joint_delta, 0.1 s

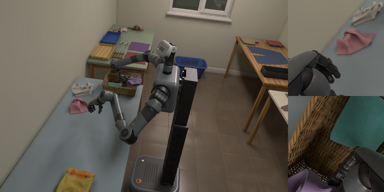R joints 46 73 -64 73 95 -99 11, 408 -488 909, -93 5 -36, 36 -2 -93, 2, tips 9 29 124, 23 44 123, 6 52 126, -13 48 121. L joints 28 45 -45 123 28 -75 44, 532 85 963, -1 -1 -100, -94 35 1, 35, tips 17 -21 123, 26 -73 124, 6 -73 124, -15 -73 121. Torso joints 712. Base. Camera 62 1423 2098, 7 -82 -57, -98 -15 9

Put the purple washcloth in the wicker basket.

R502493502487499505497498t512537485i500488494m500486493r500500500 L500500500500500500500499t500500500i500500500m500500500r500500500 B500500500
